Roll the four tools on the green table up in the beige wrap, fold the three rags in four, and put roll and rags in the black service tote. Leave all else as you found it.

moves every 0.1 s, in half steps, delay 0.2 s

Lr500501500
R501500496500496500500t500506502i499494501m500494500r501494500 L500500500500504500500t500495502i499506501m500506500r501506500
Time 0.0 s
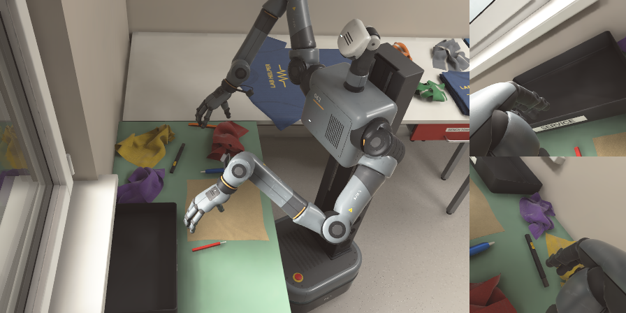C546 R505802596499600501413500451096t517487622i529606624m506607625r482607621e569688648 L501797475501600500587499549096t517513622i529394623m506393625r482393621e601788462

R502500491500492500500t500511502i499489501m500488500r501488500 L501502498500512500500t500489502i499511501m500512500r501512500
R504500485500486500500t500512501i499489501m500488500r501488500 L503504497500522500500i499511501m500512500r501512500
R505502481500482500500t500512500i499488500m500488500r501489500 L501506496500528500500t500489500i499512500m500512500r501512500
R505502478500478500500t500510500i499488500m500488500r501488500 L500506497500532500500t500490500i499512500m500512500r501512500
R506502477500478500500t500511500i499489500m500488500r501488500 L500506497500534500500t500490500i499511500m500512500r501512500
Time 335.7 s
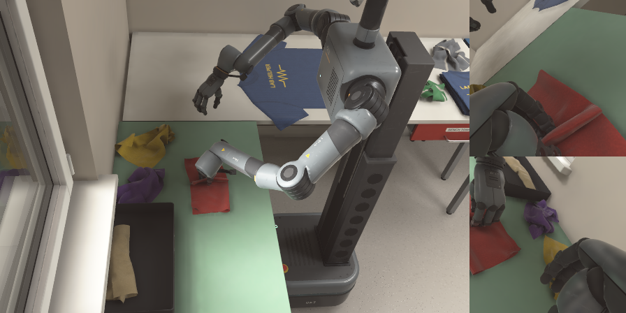C546 R499798609500600500423500436040t517518623i526575625m506575625r485575621e584734683 L503833544500600500509500400004t516466624i525441624m506449625r487452621e565745470

Li499505500
Li499506499m500500499
Li499506499
L501506496t502485496i499507497m500505498
Lt503474490i499512494m500508496
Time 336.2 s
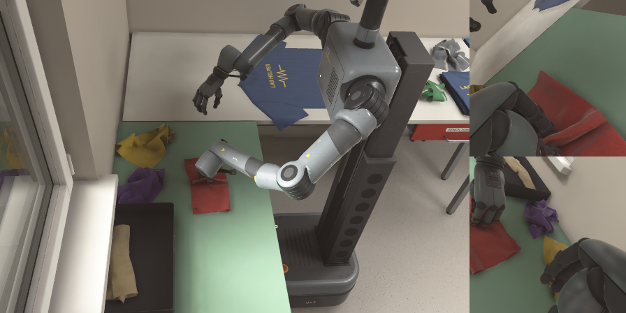C546 R499798609500600500423500436040t517518623i526575625m506575625r485575621e584734683 L503833544499600500509500400001t516467624i524447625m506450625r487452621e565745470

L501508498t505465485i499517491m500511495
Lt505467485
L501506498
hold
hold
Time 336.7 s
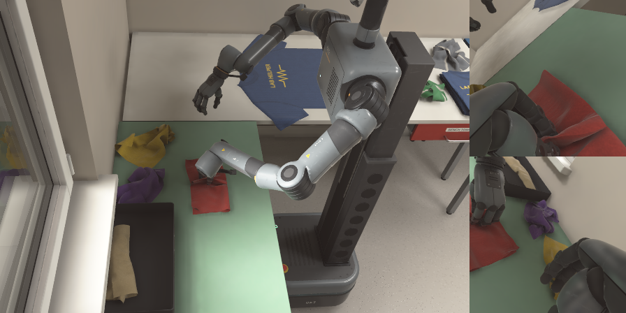C546 R499798609500600500423500436040t517518623i526575625m506575625r485575621e584734683 L504833544499600500509500400000t515464624i524450624m506450625r487452621e565745470

hold
hold
hold
L501508498
hold
hold
L501506498
hold
hold
hold
L501508498
hold
L501506498
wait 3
L501494498
L501486498
L498474499
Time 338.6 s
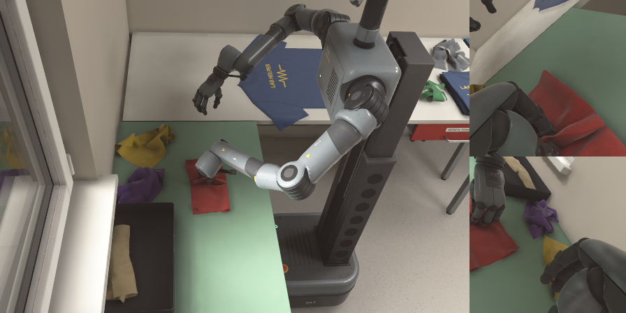C546 R499798609500600500423500436040t517518623i526575625m506575625r485575621e584734683 L503833544499600500509500400000t515464624i524449624m506450625r487452621e565745470

L500464500
L500458500
L500458500
L500460500501500498500
L501462498
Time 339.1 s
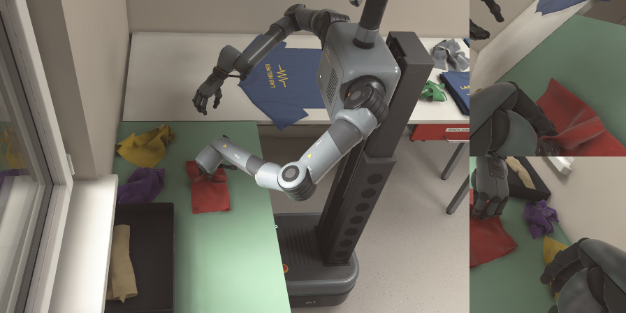C546 R499798609500600500423500436040t517518623i526575625m506575625r485575621e584734683 L504826543500600500509500400000t516463624i524450624m506450625r487452621e565742467

L500460500
L500460500
L502460501
L501460498
L500460500
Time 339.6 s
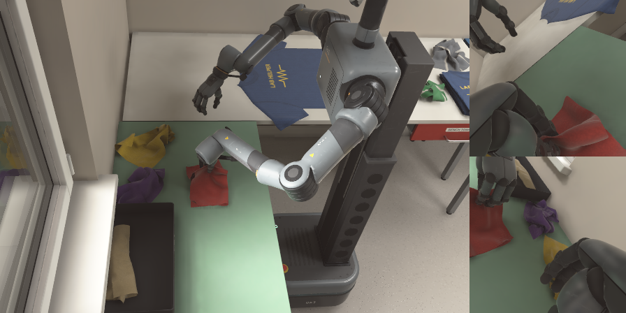C546 R499798609500600500423500436040t517518623i526575625m506575625r485575621e584734683 L503815543500600500509500400000t516463624i524450624m506450625r487452621e565737463

L500460497e496476489
L500460497
L500460497
L500460497
L499460494
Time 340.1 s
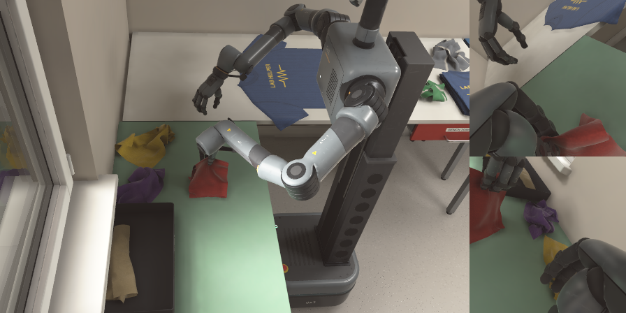C546 R499798609500600500423500436040t517518623i526575625m506575625r485575621e584734683 L504804543500600500509500400000t516463624i524450624m506450625r487452621e565732460

L499460494
L499460494
L499462492
L498462490
L498466483
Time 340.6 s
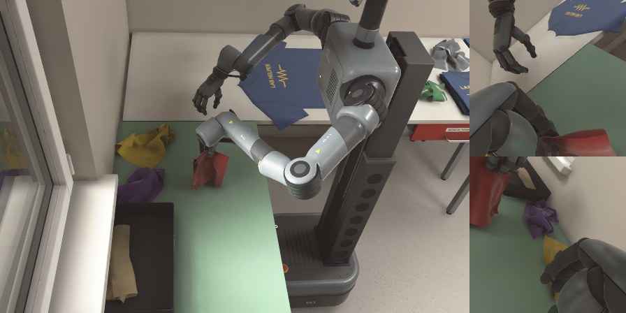C546 R499798609500600500423500436040t517518623i526575625m506575625r485575621e584734683 L503793542500600500509500400000t516463624i524450624m506450625r487452621e565727457

L498468477
L497470475
L497470475
L497468475
L496470476
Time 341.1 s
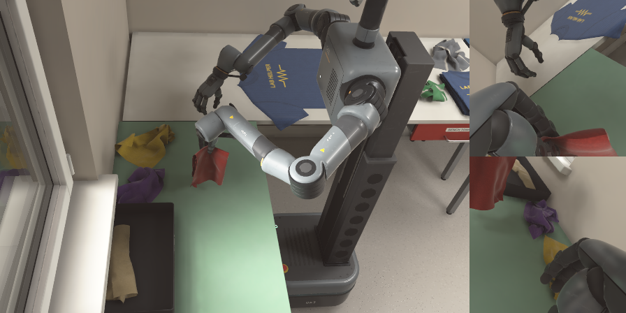C546 R499798609500600500423500436040t517518623i526575625m506575625r485575621e584734683 L503784537500600500509500400000t516463624i524450624m506450625r487452621e567722454

L497476482
L497486487
L499492494
hold
hold
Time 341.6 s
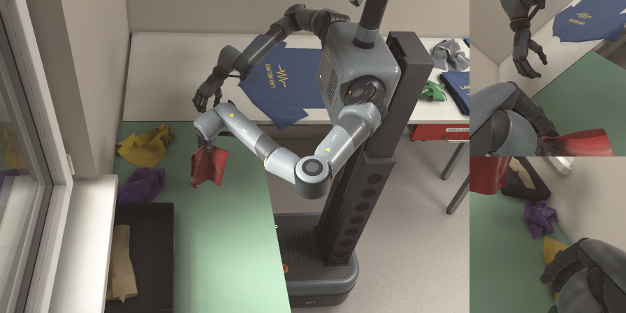C546 R499798609500600500423500436040t517518623i526575625m506575625r485575621e584734683 L502777531500600500509500400000t516463624i524450624m506450625r487452621e569719451

hold
hold
hold
hold
hold
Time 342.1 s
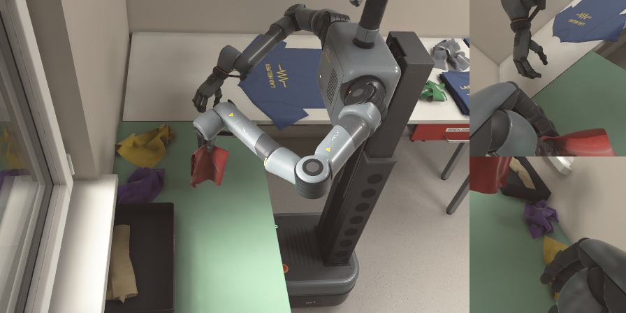C546 R499798609500600500423500436040t517518623i526575625m506575625r485575621e584734683 L502777531500600500509500400000t516463624i524450624m506450625r487452621e569719451

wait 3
L500500482498500499500e506488492
L500498462497500500500
L501496442494500501500
L503496427493502499500
L501496420
L502498422496500499500
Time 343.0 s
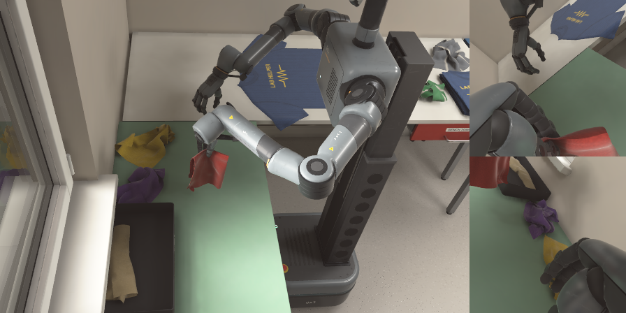C546 R499799609500600500423500436040t517518623i526575625m506575625r485575621e584734683 L502776524500600498509498400000t516463624i524450624m506450625r487452621e572716449

L501496420493500499500
L502496422491500498500
L502496422493500499500e521478486
L499496422493500499500e520478488
L499496422493500499500
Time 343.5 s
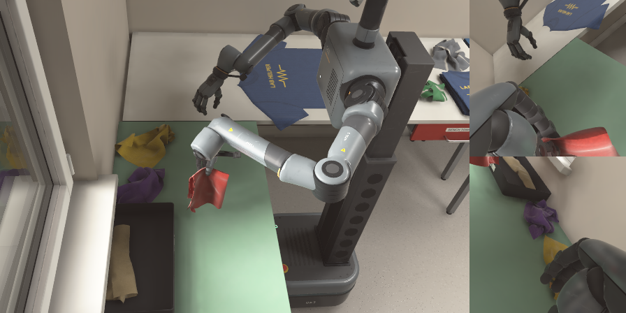C546 R499798609500600500423500436040t517518623i526575625m506575625r485575621e584734683 L502775504501600493508493401000t516463624i524450624m506450625r487452621e579712444

L501496423493500499500
L502498422493500499500
L499498422493500499500
L498498421493500499500
L496498422491500498500
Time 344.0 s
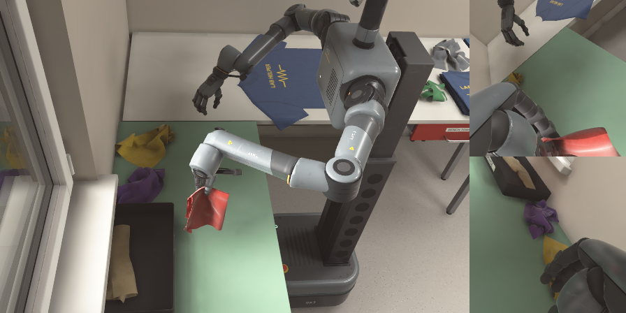C546 R499798609500600500423500436040t517518623i526575625m506575625r485575621e584734683 L503774483501599487508487401000t516463624i524450624m506450625r487452621e584708441

L498500423491500498500
L497500425490500500500e497492500
L496500422490500500500e500492500
L496498422492500501500e497494500
L496500422493500499500
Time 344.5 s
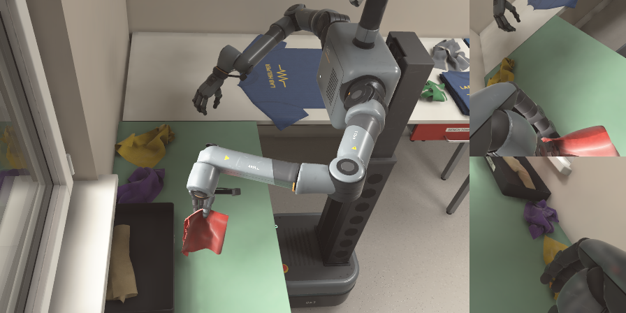C546 R499798609500600500423500436040t517518623i526575625m506575625r485575621e584734683 L502774459502598479508479403000t516463624i524449624m506450625r487452621e586707440

L496498422491500498500
L498500423490500500500
L497500425490500500500
L496500422490500500500
L497500425493500499500
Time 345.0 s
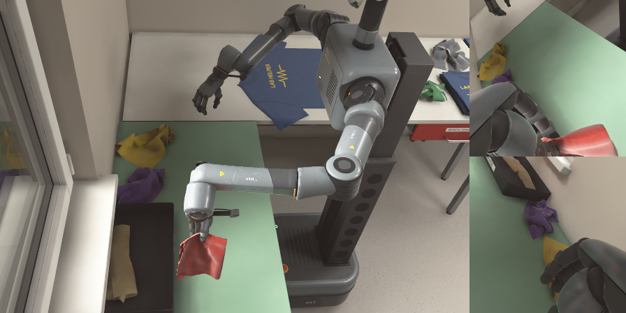C546 R499798609500600500423500436040t517518623i526575625m506575625r485575621e584734683 L501774440503596473508473404000t516463624i524449624m506450625r487452621e584707441

L497500443494500501500
L499500463494500501500
L501500483
hold
L500498500
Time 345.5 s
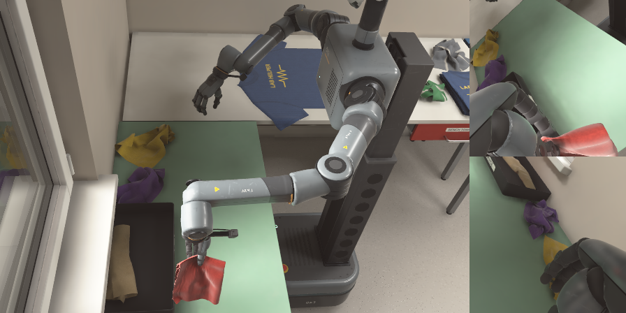C546 R499798609500600500423500436040t517518623i526575625m506575625r485575621e584734683 L501774420503594466508466406000t516463624i524449624m506450625r487452621e579709443

hold
hold
hold
hold
hold
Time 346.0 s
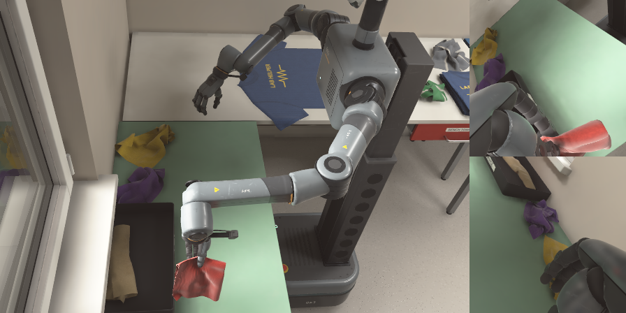C546 R499798609500600500423500436040t517518623i526575625m506575625r485575621e584734683 L501774420503594466508466406000t516463624i524449624m506450625r487452621e579709443

B502500500
B512500500
B526500500
B540500500
B550500500
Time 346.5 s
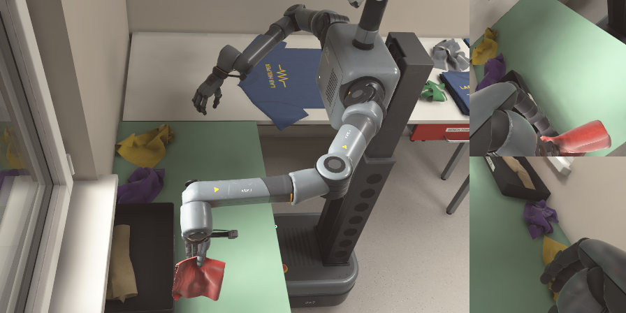C546 R498798609499600500423499436040t517518623i526575625m506575625r485575621e582734683 L500774420502594466508466406000t516463624i524449624m506450625r487452621e577709443

B556500500
B555500501
B549500501
B539500500
B526500500
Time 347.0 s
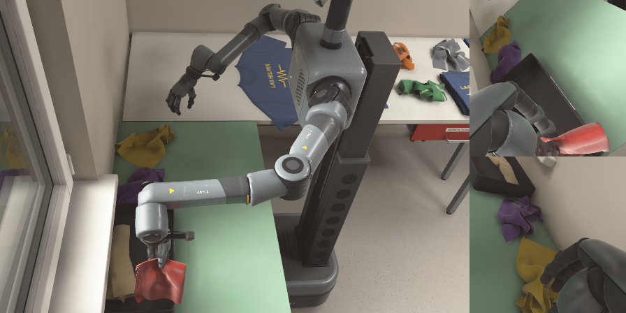C546 R473799606500600500423500436040t517518623i526575625m506575625r485575621e556734680 L475775418503594466508466406000t516463624i524449624m506450625r487452621e551709441

hold
hold
hold
hold
hold
